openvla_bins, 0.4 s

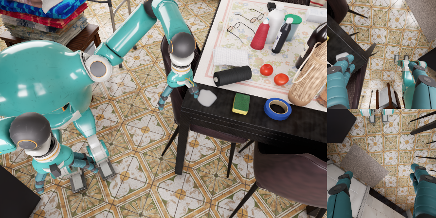R -265 189 650, 0 63 78, 89 -35 29, 126, tips 0 -75 146, 12 74 147, -12 74 147. L 53 -34 847, 0 63 78, -88 37 -30, 123, tips 0 71 146, 12 -70 147, -12 -70 147. Camera 1587, 0 -63 -78

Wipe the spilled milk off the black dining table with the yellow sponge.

128 128 128 128 128 128 255 128 128 128 128 128 128 128 128 128 192 113 155 126 105 95 211 128 118 131 128 137 130 128 137 130
